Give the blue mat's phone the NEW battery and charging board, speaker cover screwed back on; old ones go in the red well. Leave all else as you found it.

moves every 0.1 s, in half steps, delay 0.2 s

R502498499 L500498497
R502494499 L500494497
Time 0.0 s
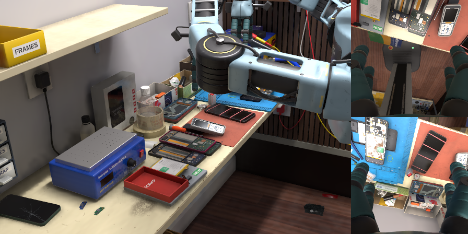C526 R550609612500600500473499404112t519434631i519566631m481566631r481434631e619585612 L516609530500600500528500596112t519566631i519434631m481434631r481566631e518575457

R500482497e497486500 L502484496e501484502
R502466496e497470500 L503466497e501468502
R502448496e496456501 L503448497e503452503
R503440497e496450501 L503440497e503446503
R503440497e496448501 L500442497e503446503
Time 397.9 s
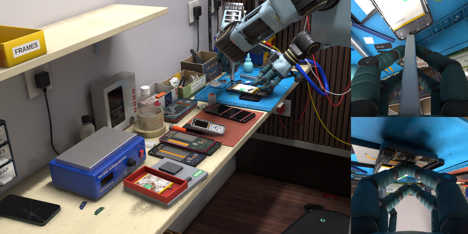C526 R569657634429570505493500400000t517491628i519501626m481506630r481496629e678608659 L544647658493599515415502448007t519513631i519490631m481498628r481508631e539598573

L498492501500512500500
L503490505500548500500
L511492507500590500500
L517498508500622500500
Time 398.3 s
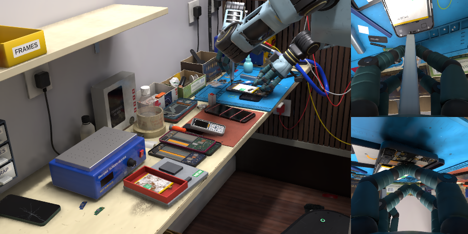C526 R569657634429570505493500400000t517492628i519501626m481506630r481496629e678608659 L543646658491599514422502437007t519513631i519490631m481498628r481508631e540599574

L521500504500642500500
L523500500500650500500
L522500494500652500500
L522500489500654500500e494480513
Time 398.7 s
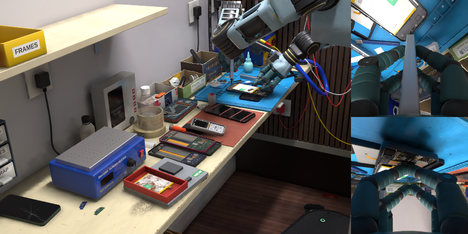C526 R569657634429570505493500400000t517492628i519501626m481506630r481496629e678608659 L547645659501599517400501500007t519513631i519490631m481498628r481508631e536596574

L519500486500654500500
L516500483499654498500
L508498479499652498500
L503498477499652498500
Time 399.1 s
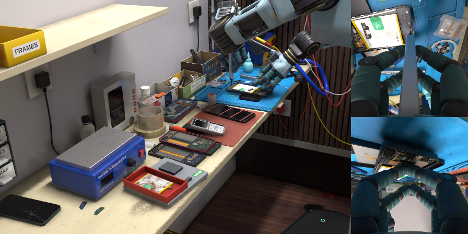C526 R569657634429570505493500400000t517491628i519501626m481506630r481496629e678608659 L551645656513599509436501577007t519513631i519490631m481498628r481508631e535592575

L498500473500654500500
L494500475500654500500
L490500476500654500500
L486498481500654500500
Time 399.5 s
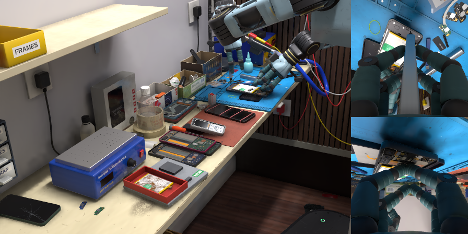C526 R569657634429570505493500400000t517492628i519501626m481506630r481496629e678608659 L551645652516599495519502598007t519513631i519490631m481498628r481508631e535587579

L481498484500652500500
L477500488500652500500e503484512
L477502493498652501500e502486508
L477500500498654501500e499486505
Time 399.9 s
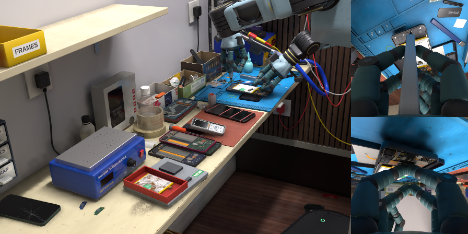C526 R569657634429570505493500400000t517492628i519501626m481506630r481496629e678608659 L548645649506599485588502548007t519513631i519490631m481498628r481508631e536583582

L477500505498654501500
L477500509498654501500
L478500514500652500500
L481500519499652498500
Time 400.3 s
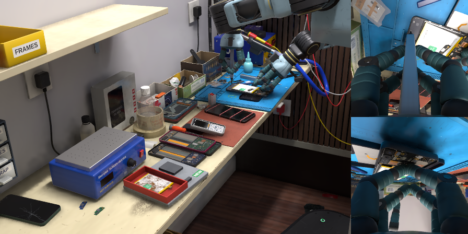C526 R569657634429570505493500400000t517492628i519501626m481506630r481496629e678608659 L544645649492599485593502463007t519513631i519490631m481498628r481508631e535581583

L485500521499652498500
L492500521498644501500
L495504515500604500500
L498508508500558500500
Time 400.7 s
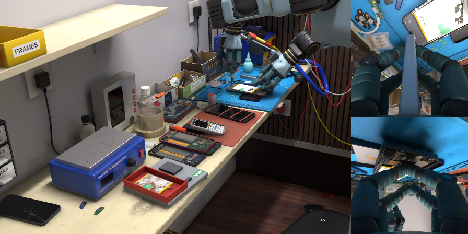C526 R569657634429570505493500400000t517491628i519501626m481506630r481496629e678608659 L541645653484599497531502405007t519513631i519490631m481498628r481508631e532577582

L498514504
L498516501
L500514500
L499512498
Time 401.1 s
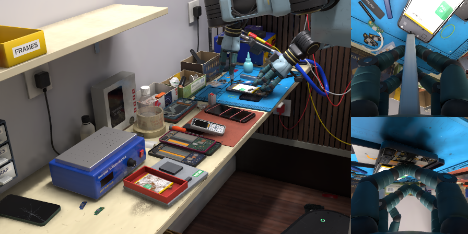C526 R569657634429570505493500400000t517491628i519501626m481506630r481496629e678608659 L541646655483599503496502400007t519513631i519490631m481498628r481508631e531576581

hold
hold
L498510497498476501500
L499510491498448501500
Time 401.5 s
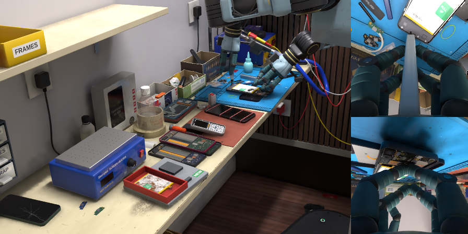C526 R569657634429570505493501400000t517491628i519501626m481506630r481496629e678608659 L541647654484599503496502400007t519513631i519490631m481498628r481508631e531576581

L501510486498410501500
L505508481500380500500e520520509
L508508479500362500500e521522511
L514508480498352501500e524526509
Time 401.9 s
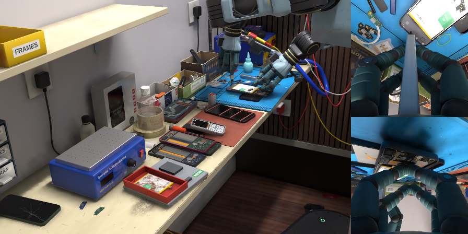C526 R569657634429570505493501400000t517491628i519501626m481506630r481496629e678608659 L541646653484599497527502404007t519513631i519490631m481498628r481508631e532577581

L518508484498350501500e522522510
L521510488498350501500
L522510494498350501500
L524510497498350501500i501525486r500477486
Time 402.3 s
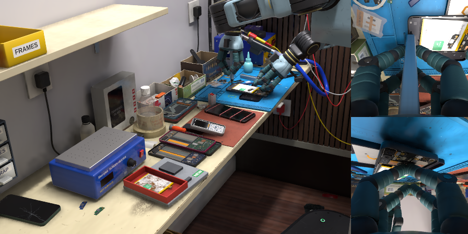C526 R569657634429570505493501400000t517491628i519501626m481506630r481496629e678608659 L543646649492599486589501454007t519513631i519490631m481498628r481508631e535580583

L523510503498350501500i501525486
L520510506497352499500i501525486
L518510510499352498500i501525486
L516510514499350498500i501525486
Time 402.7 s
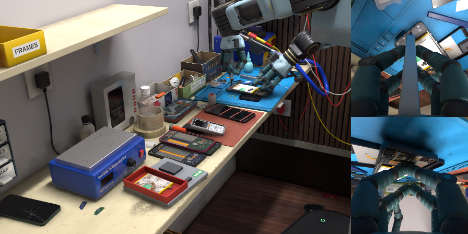C526 R569657634429570505493501400000t517491628i519501626m481506630r481496629e678608659 L548647649504599485593502536007t519513631i519490631m481498628r481508631e537583583

L512510516499350498500i501525486e497532480
L507510519498350497500i501525486e498534478
L503510520498350497500i501525486
L496510521498350497500i501525486
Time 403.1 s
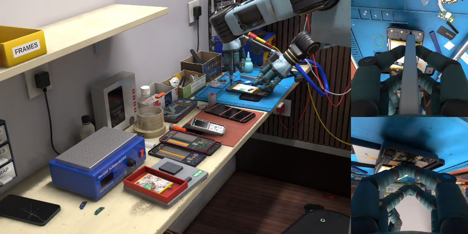C526 R569657634429570505493501400000t517492628i519500626m481505629r481496629e678608659 L551647651514599494535501594007t519513631i519490631m481499628r481507631e536586580

L492510521499350498500t499485493i501525486
L488510519499350498500i501525486
L484510519499350498500i501525486
L481510514501350497500i501525486e508530483
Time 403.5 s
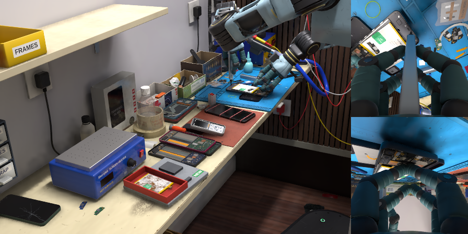C526 R569657634429570505493500400000t517492628i519501626m481506630r481496629e678608659 L551647655515599507453501588007t518513631i519490631m481498628r481508631e535591577

L477510512501350497500t501485494i501525486e513530487
L475510506501350497500i501525486e517530490
L475510501502350499500e520528495
L476510496502354499500
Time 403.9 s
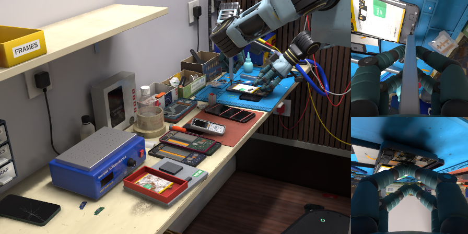C526 R569657634429570505493500400000t517492628i519501626m481506630r481496629e678608659 L548647658505599516403501523007t518513631i519490631m481498628r481508631e536595574

L479510492502374499500
L484508493500400500500
L488502496500436500500
L493496497500472500500
